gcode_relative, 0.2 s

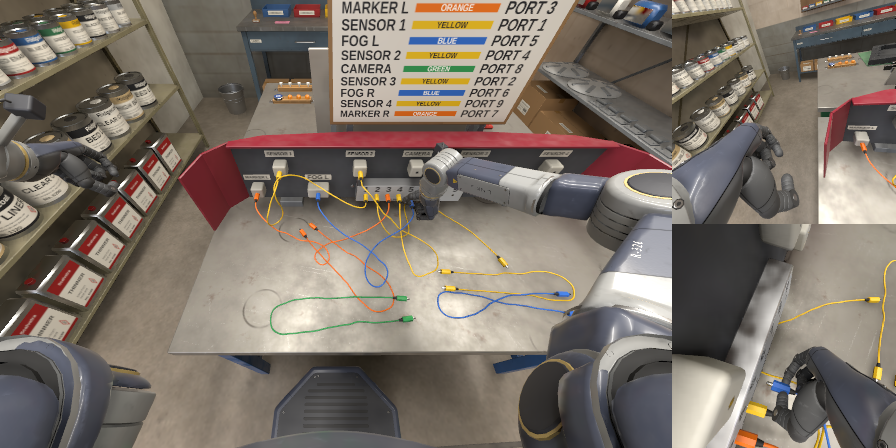R 618 -236 868, 37 50 -78, -9 -81 -57, 3, tips 18 34 106, 20 58 108, 6 46 63, -10 44 55, -22 42 50. L 473 446 1104, 19 -32 -93, -87 -50 0, 15, tips 18 -26 106, 17 -69 107, 6 -44 74, -10 -41 66, -22 -40 59. Base. Head 0 52. Camera 109 1 1435, 61 0 -79, 0 -100 0

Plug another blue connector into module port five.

T1 G91 G1 X10.2 Y0.1 Z0.3 A0.0 B0.0 C0.0 S0.0
